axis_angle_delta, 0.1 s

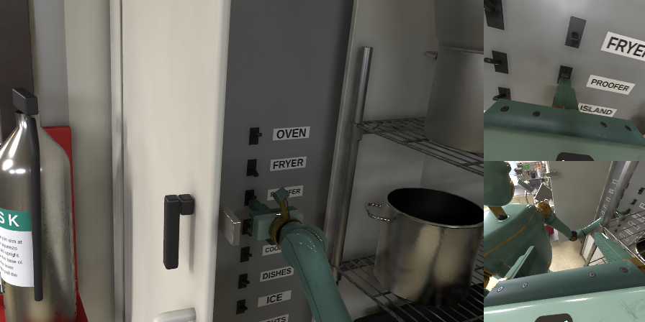R 332 -90 1771, -37 84 -39, 87 47 18, 110. L 591 603 1501, 71 71 1, 71 -71 -1, 0. Camera -428 331 1957, 91 28 -32, 31 -95 7

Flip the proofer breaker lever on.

right position: 0.0 0.0 0.0
left position: -0.7 -0.7 -0.8; rotation: 0.71 -0.71 0.06 0.5
